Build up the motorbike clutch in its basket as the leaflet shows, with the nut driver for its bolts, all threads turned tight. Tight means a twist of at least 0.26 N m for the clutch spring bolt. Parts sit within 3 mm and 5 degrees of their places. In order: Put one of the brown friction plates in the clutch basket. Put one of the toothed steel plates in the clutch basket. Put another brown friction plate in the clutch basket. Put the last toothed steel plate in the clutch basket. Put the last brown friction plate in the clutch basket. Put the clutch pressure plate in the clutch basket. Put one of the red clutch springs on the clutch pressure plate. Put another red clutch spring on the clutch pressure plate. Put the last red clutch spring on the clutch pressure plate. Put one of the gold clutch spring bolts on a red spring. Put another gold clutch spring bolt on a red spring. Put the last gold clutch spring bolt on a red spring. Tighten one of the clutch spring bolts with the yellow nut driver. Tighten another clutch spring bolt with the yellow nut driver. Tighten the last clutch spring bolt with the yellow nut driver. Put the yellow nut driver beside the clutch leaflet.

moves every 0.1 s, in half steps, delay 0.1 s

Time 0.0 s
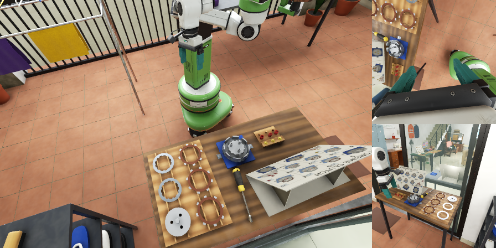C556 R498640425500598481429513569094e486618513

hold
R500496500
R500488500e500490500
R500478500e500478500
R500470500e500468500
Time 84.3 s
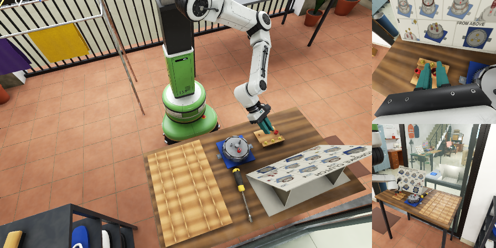C556 R586700368550567445424502435016e582622471

R431480473512536508500e536448457
R433482473512536508500e536446451
R433484473512536507500e532448443
R433490473512536507500e529452437
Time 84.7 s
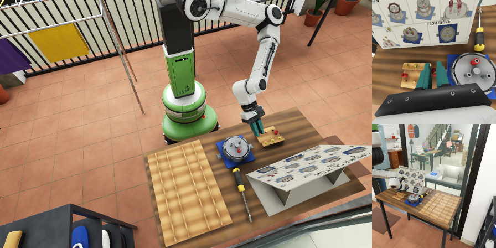C556 R574696362533573441411503454016e588614464

R433498475512534507500
R439504477510530506500
R449506482508526506500
R463506486506520504500
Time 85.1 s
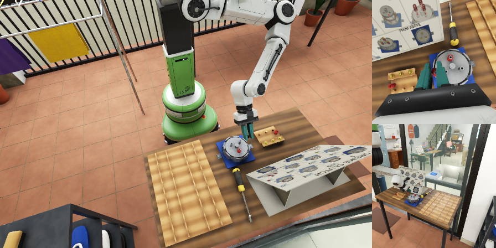C556 R560695357515579441403502477016e593605450

R474506491504514504500
R486504495
R496500498502502500500
hold
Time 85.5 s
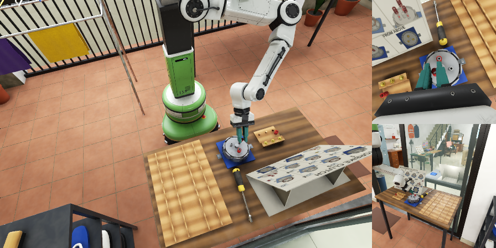C556 R554697355507581442401500488016e594602442

hold
hold
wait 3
R500502500
R498504500
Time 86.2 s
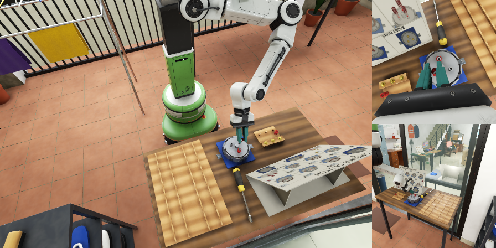C556 R554697355507582443401500488016e594602442

R498506500
R500506502
hold
R500502504
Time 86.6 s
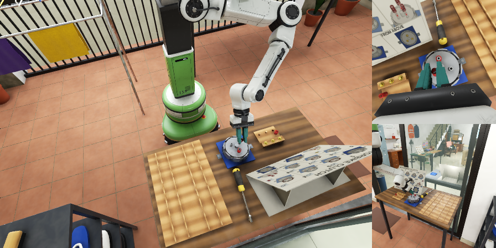C556 R554698355507582443401500488016e593603442

R498502504498500500500
R498502504494500500500
R500504504488500499500
R500506504484500499500
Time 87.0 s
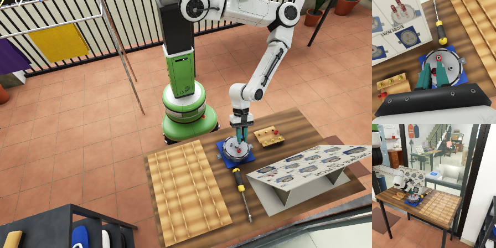C556 R554698355507580440401500488016e593604444

R500506504482500497500
R498506504482500497500
R498504504482500497500e476546557
R500506502484500497500
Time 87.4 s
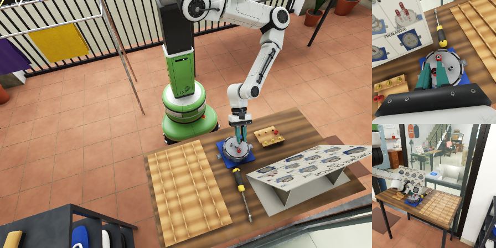C556 R553700356508570429401500488016e588615458

R500508502486500499500
R500508502488500499500
R500508502490500498500
R500510502492500498500
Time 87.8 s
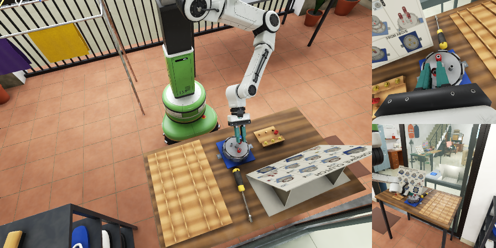C556 R554702357509563423401500488016e584622465

R498510502494500500500
R500506502496500500500
hold
hold
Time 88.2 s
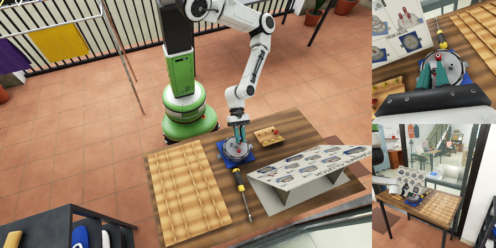C556 R553703357509561421401500488016e582624467

R500500500
hold
R500500500500500500510
R500500500500500500506
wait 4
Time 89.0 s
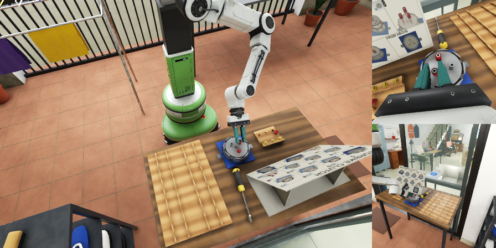C556 R553703357509561421401500488022e582624467

R500490500
R500476500
R512468505500496500500
R532470511500486500500
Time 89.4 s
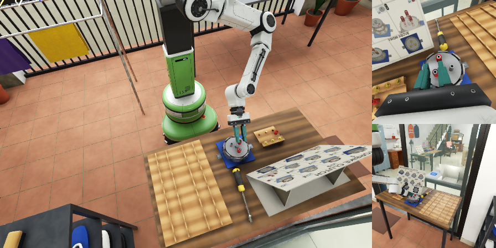C556 R554699357510561421401500487022e583622468

R557480518500476500500e486500537
R571494523500468500500
R581504527500464500500
R585506530500462500500
